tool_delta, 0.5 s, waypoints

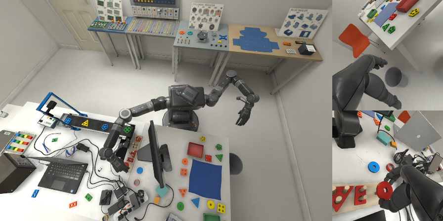R -363 1082 84, 0 100 0, 68 0 -74, 45, tips 15 17 124, 24 77 125, 5 77 125, -10 43 56, -22 42 51. L 629 1090 483, 0 100 -1, 38 0 93, 96, tips 15 12 123, 21 -106 124, 4 -106 125, -13 -107 122, -28 -104 102. Base. Camera 1163, -3 88 47, 100 3 0

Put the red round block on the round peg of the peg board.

R500500513500500500485t501517497i498491498m501492498r500500500l501499501 L500500500500500500500 B500500500
